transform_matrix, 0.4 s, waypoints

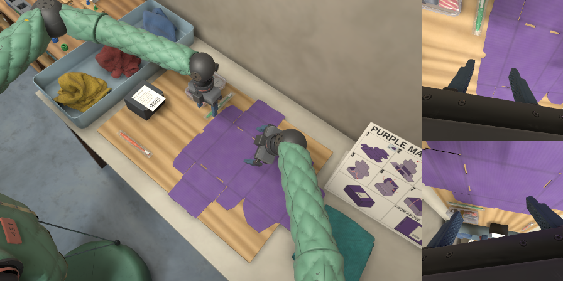R 823 -204 144, 2 57 -82, -89 -36 -27, 110. L 810 13 155, 1 -8 -100, 10 -99 9, 60. Base. Camera 376 -477 1108, 32 35 -88, 72 -69 -1
right matrix: 0.454 -0.891 0.018 0.823 -0.738 -0.365 0.567 -0.204 -0.499 -0.270 -0.823 0.144; gripper: 0.110
left matrix: 0.995 0.103 0.012 0.810 0.104 -0.991 -0.084 0.013 0.003 0.085 -0.996 0.155; gripper: 0.060
base: 0.000 0.000 0.000

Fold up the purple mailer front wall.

right matrix: 0.076 -0.995 -0.066 0.797 -0.673 -0.100 0.733 -0.168 -0.736 -0.011 -0.677 0.144
left matrix: 0.995 0.103 0.012 0.811 0.104 -0.991 -0.085 0.013 0.003 0.085 -0.996 0.156
